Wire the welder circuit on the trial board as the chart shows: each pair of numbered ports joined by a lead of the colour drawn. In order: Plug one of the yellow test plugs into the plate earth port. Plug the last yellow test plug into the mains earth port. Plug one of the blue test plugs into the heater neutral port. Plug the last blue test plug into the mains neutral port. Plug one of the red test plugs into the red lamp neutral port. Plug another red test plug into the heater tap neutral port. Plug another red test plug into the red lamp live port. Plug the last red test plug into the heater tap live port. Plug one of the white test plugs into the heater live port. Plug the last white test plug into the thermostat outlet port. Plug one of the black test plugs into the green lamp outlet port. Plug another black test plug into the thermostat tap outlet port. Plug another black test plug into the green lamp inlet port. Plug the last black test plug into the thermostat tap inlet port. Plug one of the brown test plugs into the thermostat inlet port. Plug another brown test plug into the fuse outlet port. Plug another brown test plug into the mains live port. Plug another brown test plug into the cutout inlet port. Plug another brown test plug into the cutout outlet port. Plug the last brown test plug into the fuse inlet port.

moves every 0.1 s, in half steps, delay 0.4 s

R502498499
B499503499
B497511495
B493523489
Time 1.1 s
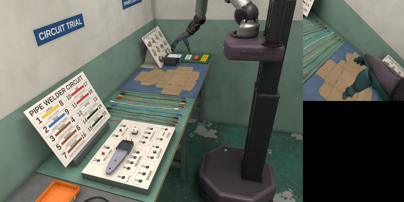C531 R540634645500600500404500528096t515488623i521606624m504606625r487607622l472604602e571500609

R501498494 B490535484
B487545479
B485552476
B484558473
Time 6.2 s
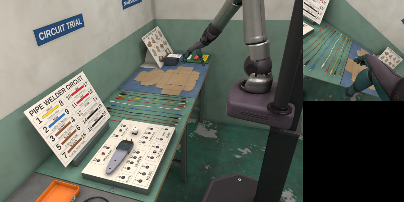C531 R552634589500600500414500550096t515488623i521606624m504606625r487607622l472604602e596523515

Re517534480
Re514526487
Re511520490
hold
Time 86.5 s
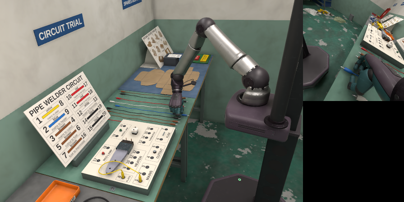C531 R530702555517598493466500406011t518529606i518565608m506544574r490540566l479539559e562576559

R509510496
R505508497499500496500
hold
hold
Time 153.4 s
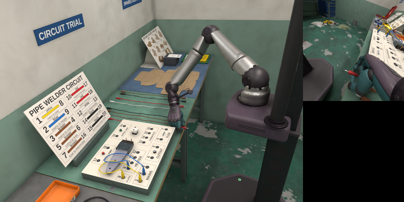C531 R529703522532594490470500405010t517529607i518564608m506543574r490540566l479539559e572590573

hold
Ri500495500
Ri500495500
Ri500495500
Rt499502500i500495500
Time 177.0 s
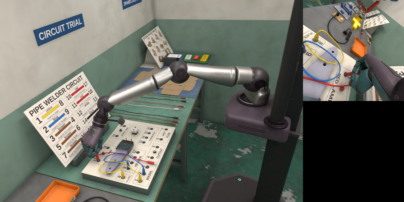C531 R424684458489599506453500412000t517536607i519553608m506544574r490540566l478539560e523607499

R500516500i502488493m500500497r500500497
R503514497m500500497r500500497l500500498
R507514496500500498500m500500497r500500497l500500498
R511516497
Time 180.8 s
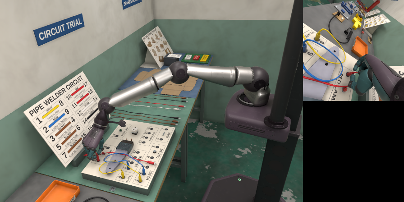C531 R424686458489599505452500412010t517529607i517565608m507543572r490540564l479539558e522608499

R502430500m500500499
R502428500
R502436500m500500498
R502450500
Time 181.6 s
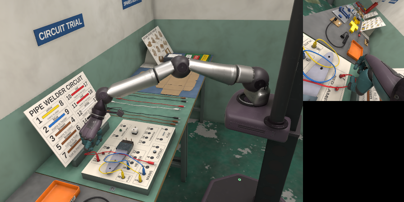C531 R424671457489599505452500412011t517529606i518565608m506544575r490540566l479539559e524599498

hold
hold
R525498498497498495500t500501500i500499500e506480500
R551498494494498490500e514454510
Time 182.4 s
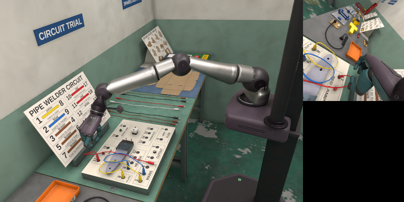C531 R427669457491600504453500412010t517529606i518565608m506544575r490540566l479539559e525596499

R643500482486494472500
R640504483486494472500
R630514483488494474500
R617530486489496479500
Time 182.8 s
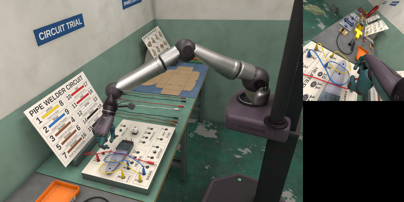C531 R447669454504600498455500411010t517529606i518565608m506544575r490540566l479539559e532581505

R594546488
R574558492
R553556495
R538546495
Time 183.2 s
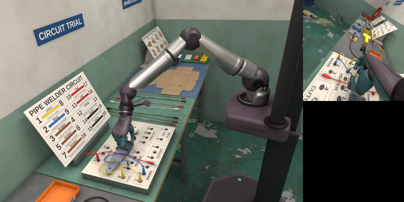C531 R469671451519598491458500409010t517529606i518565608m506544575r490540566l479539559e537574511

R523528498
hold
hold
hold
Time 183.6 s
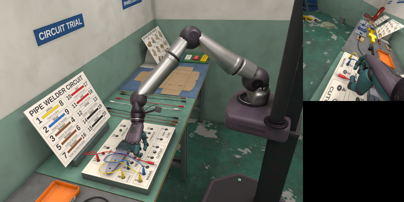C531 R479680450521597489458499409010t517529606i518565608m506544575r490540566l479539559e537575514

hold
R509508498497500495500
R513518497496502491500
R520534495493502486500
R522542493493502486500
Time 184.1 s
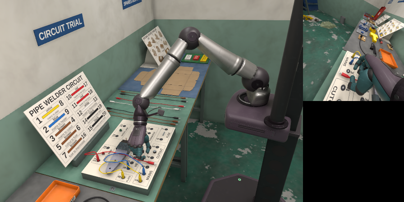C531 R481682449521597489458499409010t517529606i518565608m506544575r490540566l479539559e536575514

R518544494495502488500
R513538497496502493500
R506530500
R504522499
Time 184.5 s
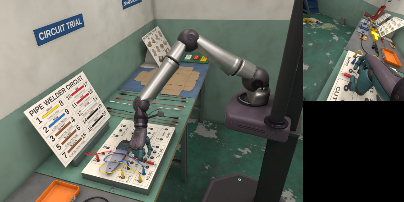C531 R483687448528595486457500410010t517529606i518565608m506544575r490540566l479539559e534579515

R502512500
hold
hold
R503500503
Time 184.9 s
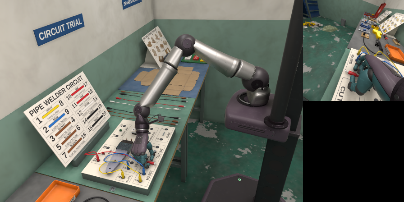C531 R485693448531594484456499410010t517529606i518565608m506544575r490540566l479539559e532584516

R503500505
hold
Rt500499501
hold
hold
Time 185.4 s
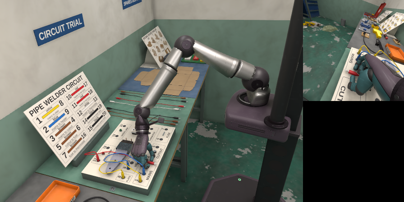C531 R485693448531594484456499410009t518530606i518565608m506544575r490540566l479539559e531584516

Rt500504500i500495500
hold
Ri501495500
Ri501495500
Rt500501500i501495500
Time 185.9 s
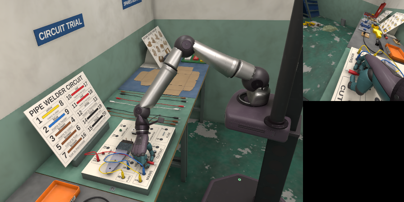C531 R485693448531594485456499410008t518531606i518564608m506544575r490540566l479539559e531584516

Rt499497500i500495500
Rt500499500i500499499
Rt500503499i500497498m500500498r500500498l500501499
Rt501507497i501496497m500500497r500500497l501500497
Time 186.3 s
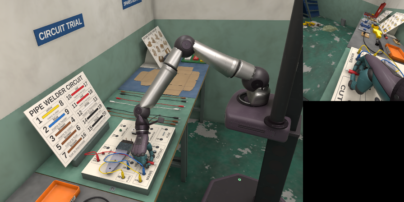C531 R485693448531594484456499410001t518534606i519558608m506543574r490540566l479539559e531584516

Rt501507497i501495497m500500497l501501497
R502496500i501495498m500500497r500500497
R502490500t500503499i500497499m500500497r500500497l501500498
R502482500i500498500m500500497r500500497l500500498
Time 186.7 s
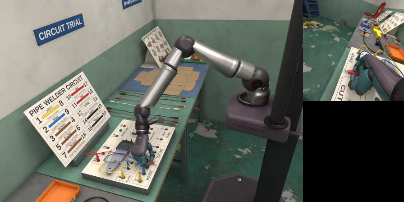C531 R485694448531594484456499410000t518535605i519556607m506544573r490540564l479539558e531585516

R502476500m500500497r500500497l500500498
R502472500m500500497l500501498
R502468500i501496498m500500497r499501498
R504472501
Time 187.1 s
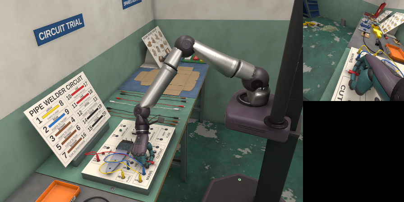C531 R485693448531594484456499410000t518535606i519556608m506544569r491540561l479540555e532584516

R504482501
hold
R502496500
hold
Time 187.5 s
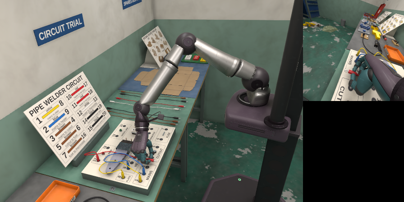C531 R485688448530594484456499410000t518535606i519556608m506544565r490541559l479541553e533581516

hold
R502484500500500508500t500504499m500501500r500502499
R501470502500500516500e518472509
R503450503497500530500e533456525
R505438503496498540500e543452542
R503432503495498546500e548458557
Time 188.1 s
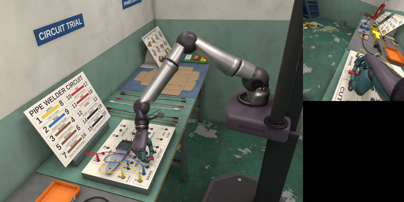C531 R485687448530594484456499410000t518535606i519556608m506544565r490541558l479541553e534580517

R501432504496496549500
R495442505494494548500
R491452504494490548500
R484466504494488548500
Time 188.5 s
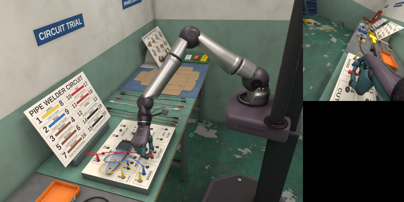C531 R484680449514598483457491410000t518535606i519556608m506545565r490542558l479541553e540572522

R481474503494484548500
R474482504494482548500
R472490505495480546500t501505498i501495498m500500499r500500499l500501499
R468496504495480546500t501506497i501494497m500500498
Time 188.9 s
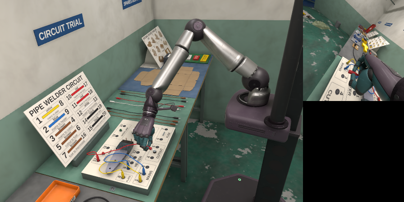C531 R482670449488597480466477409000t518535606i519556608m506545565r490542558l479541553e545572535

R466502504495480544500l500501499
R466504504495478544500t501507496i501493496r500501499
R466506506495478544500t501508496i501492496l500500499
R466508506495478544500t501509496
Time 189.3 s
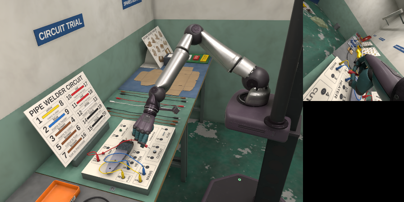C531 R477668449465590475483468407000t518535606i519555608m506545565r490542557l478541552e545585548

R464508505497478545500
R464510505497478545500
R464512505497476545500
R466524506496476542500
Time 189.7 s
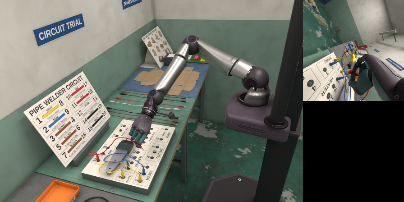C531 R470668450447578468503464407000t518536606i519555608m506545563r490543556l478542551e544602556

R470534505495476538500e498604500
R481542503496480526500
R491540502499486514500
R498528501t500506497i501494497m500501499
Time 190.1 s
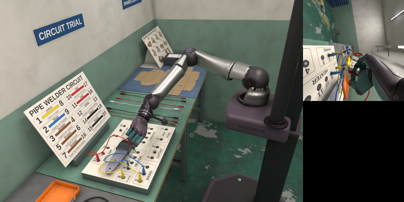C531 R463669450434562458525466409000t518536606i519555608m506545563r490543556l478542551e544620560

Rt500503498i500497498
Rm500500501
Rl501500501
Ri501496498r500499501
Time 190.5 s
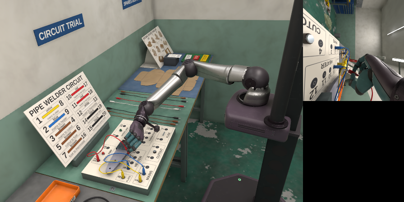C531 R459676450431552450539469413000t518536606i519555608m506545563r490543556l478542551e543631559

hold
R502500499505500503500
R503504495516500508500
R504510491526500513500
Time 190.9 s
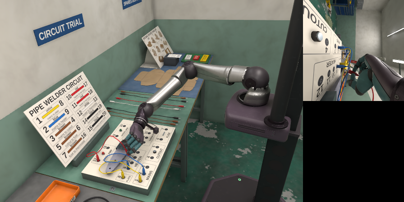C531 R459677450431552450539469414000t518535606i519555608m506545564r490543556l478542551e543631558

R505512487533500515500e481448479
R505516489533500515500e479450476
R505518489531500516500e478448472
R504520493526500513500e480456472
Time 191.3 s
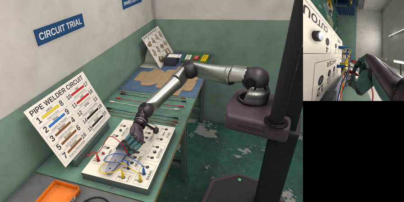C531 R459678450429552452540474412000t518535606i519555608m506545564r490542557l479542552e542628557

R503520495
R502514499
hold
hold
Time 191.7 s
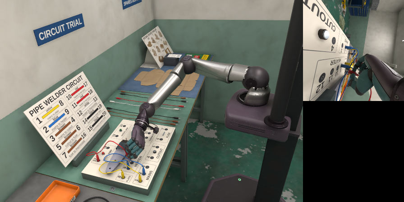C531 R459681448425554462542494409000t518535606i519555608m506545564r490542557l479542552e539619554

hold
hold
R504500499
R506502500
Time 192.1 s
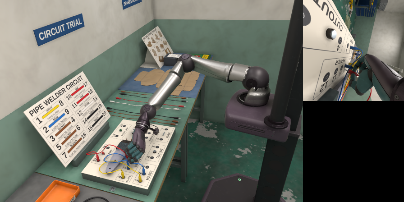C531 R459683448424554465542500409000t518535606i519555608m506545564r490542557l479542552e538619553

R506504500
R506506501
R506508501
R507508504
R507508504
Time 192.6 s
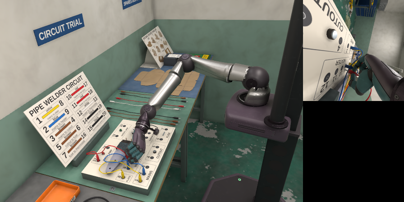C531 R459684448424554465542500409000t518535606i519555608m506545564r490542557l479542552e538619553

R507506504
R505506503
R505506503t501504498i501495497
Rt501505498i501494497
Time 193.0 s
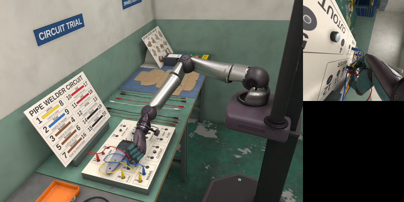C531 R460685448424554465542500409000t518535606i519555608m506545564r490542557l479542552e538620553

R505504503t501506498i501493497r500501499
R509504504t501507497i501493496m500500499l500500499
R513504507t502508496i502492495
R514504510t502509496i502491495
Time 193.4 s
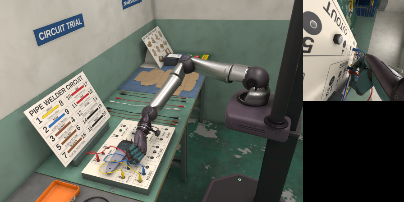C531 R461686448424554465542500409000t517535606i519555608m506545564r490542557l479542552e539621553

R514504510
R513502507t502508496i500492495
Rt502509496i500491495
R505504503
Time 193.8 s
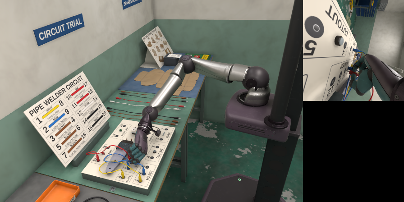C531 R462686449424554465542500409000t516535606i520555608m506545563r490543556l478542551e539621555

R501504502
R500504500504500491500i502490494
R499504498509500482500
R499504496513500474500
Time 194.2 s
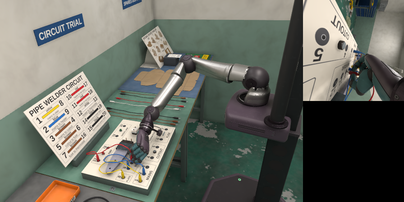C531 R463687450424554465542499409000t516535606i518555609m506545563r490543556l478541551e540621556

R501504496514500470500
R502502499516500469500
R504500501514500468500
R503500503512500476500
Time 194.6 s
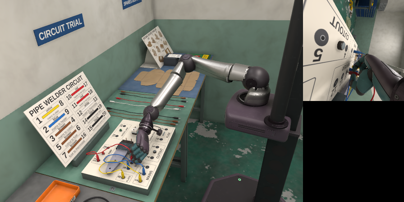C531 R463687450427559466542499409000t516535606i518555609m506545563r490543556l478541551e538615552

hold
hold
hold
hold
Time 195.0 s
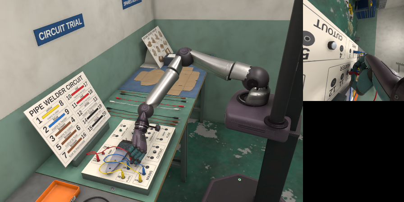C531 R463688450438574472542500409000t516535606i519555609m506545563r490543556l478541551e534604543

R504500501i502491495
R504498501t502504498i501497497m500499503r500498502l500500502
Rt502497500i500506498m500499509r500499504l500499503
R502498500500500498500t501493501i498510499m500500508r500498505l501498507
